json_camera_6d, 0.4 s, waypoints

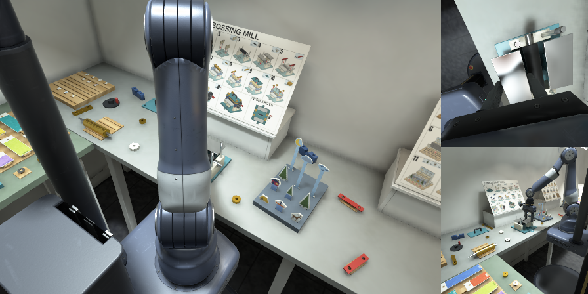R -100 20 898, -5 75 66, 53 -54 65, 54. Base. Camera 702, 5 -75 -66
{"arm": {"position": [-0.100, 0.020, 0.898], "rotation": [-0.845, -0.388, 0.369, 0.533, -0.540, 0.652], "gripper": 0.054}, "base": [0.000, 0.000, 0.000]}

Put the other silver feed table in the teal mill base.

{"arm": {"position": [-0.098, 0.020, 0.898], "rotation": [-0.844, -0.388, 0.369, 0.533, -0.540, 0.652], "gripper": 0.044}, "base": [0.000, 0.000, 0.000]}
